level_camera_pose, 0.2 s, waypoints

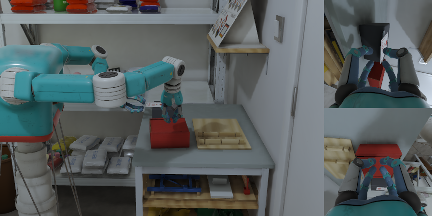R 35 479 1329, -1 97 24, -75 -17 64, 16, tips 0 -15 123, 14 0 123, 0 14 123, -14 0 123. L -95 535 1677, 96 29 -5, 24 -68 70, 34, tips 0 24 123, 24 0 123, 0 -24 123, -24 0 123. Base. Camera 608, 0 31 95, 100 0 0
R509620582499597524425483564016t500500500i500500500m500500500r500500500 L476634669596529495524432570034t500500500i500500500m500500500r500500500 B500500500

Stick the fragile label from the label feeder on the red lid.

Rt500499500 L479634669596529495524432570034
